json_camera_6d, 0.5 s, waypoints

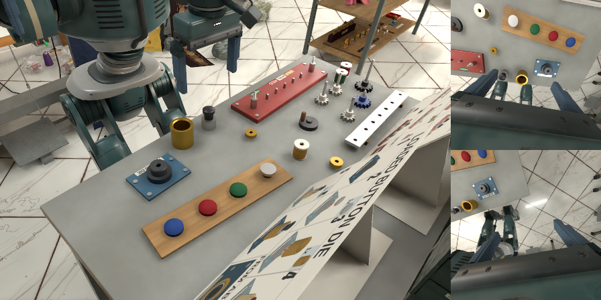R -370 -168 491, -3 73 68, -75 43 -50, 110. L -33 -141 632, -3 73 69, -75 43 -50, 110. Base. Camera 566, 3 -73 -68
{"right": {"position": [-0.370, -0.168, 0.491], "rotation": [0.659, 0.530, -0.534, -0.752, 0.434, -0.496], "gripper": 0.110}, "left": {"position": [-0.033, -0.141, 0.632], "rotation": [0.658, 0.532, -0.533, -0.752, 0.434, -0.496], "gripper": 0.110}, "base": [0.000, 0.000, 0.000]}

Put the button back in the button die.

{"right": {"position": [-0.369, -0.170, 0.492], "rotation": [0.659, 0.529, -0.535, -0.752, 0.432, -0.498], "gripper": 0.110}, "left": {"position": [-0.032, -0.143, 0.633], "rotation": [0.658, 0.530, -0.534, -0.752, 0.432, -0.498], "gripper": 0.110}, "base": [0.013, -0.013, -0.040]}
